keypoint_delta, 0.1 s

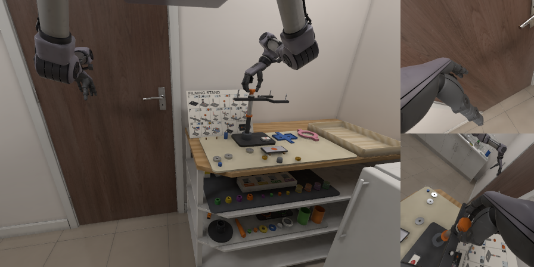R 274 162 998, 0 100 0, -98 0 -19, 34, tips 15 20 124, 22 69 126, 5 69 126, -11 40 66, -27 38 59. L -580 199 982, 0 100 0, 19 0 -98, 96, tips 15 12 123, 26 -105 124, 5 -106 125, -16 -106 122, -40 -102 103. Base. Camera 471, 0 38 92, 100 -1 0

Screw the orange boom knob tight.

R500500500485500498517500504t500508499i500499499m500497498r500500499l500500500 L500500500 B500500500
